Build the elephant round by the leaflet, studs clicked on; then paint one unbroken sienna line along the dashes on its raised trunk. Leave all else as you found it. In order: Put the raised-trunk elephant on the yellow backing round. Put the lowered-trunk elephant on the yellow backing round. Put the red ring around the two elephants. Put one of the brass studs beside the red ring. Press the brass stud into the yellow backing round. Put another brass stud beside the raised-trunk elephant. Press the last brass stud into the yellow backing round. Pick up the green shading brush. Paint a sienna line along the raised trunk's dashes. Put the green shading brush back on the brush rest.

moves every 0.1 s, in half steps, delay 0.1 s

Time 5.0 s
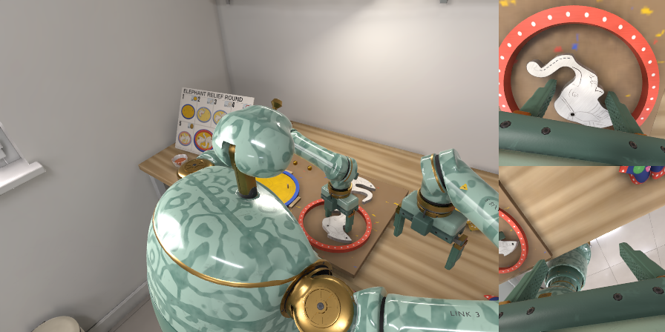C535 R578651367500600499557499418110e587603296 L547691432499600500554501416076e496628482

L498498499498498499477
hold
L500498500500500500500
hold
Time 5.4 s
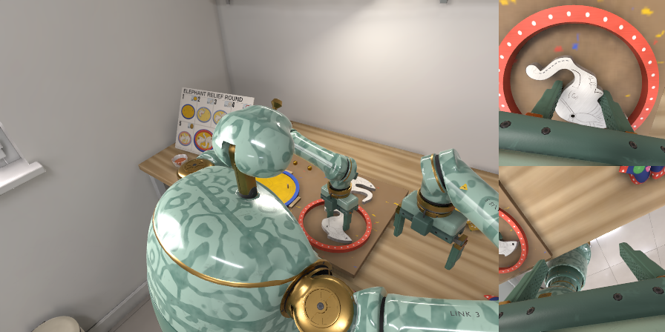C535 R577651367500600499557499418110e587603296 L547691432500600500555500416058e496628482

hold
L497498500500500500494
hold
hold
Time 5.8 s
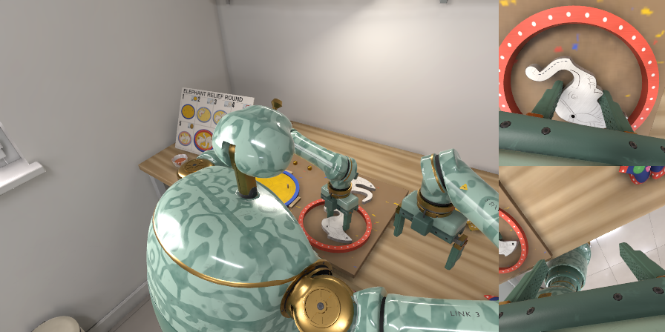C535 R578651367500600499557499418110e587603296 L547691432500600500555500416058e496628482

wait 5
L498480499
L497460500e498480503
L489446507500504500500
L476444517500510500500
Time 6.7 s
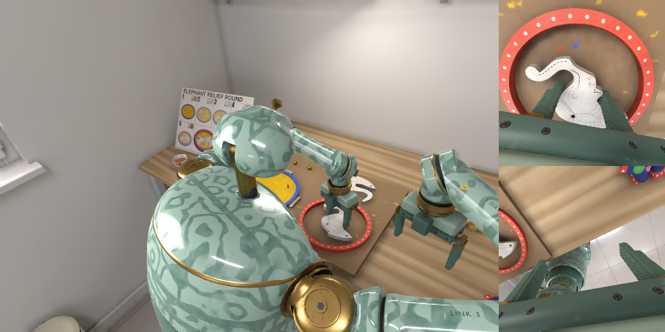C535 R578651367500600499557499418110e587603296 L546686432500600500554500416058e494624483

L455458538500518500500
L433478556500528500500
L420492569502534501500
L415498573502536501500
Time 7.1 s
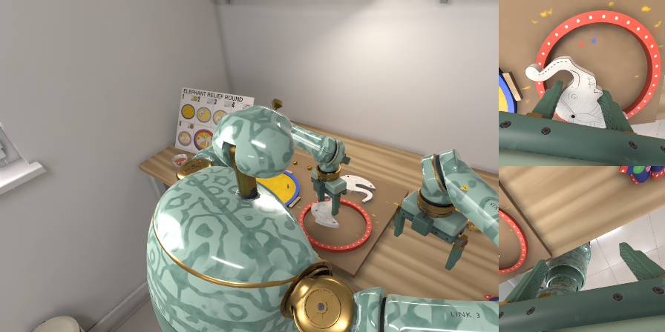C535 R577651367500600499557500418110e587603296 L534678443501600500537500407058e480621492

L412500573502536501500
L411502575500536503500
L411502575500536503500
L413500574502538501500
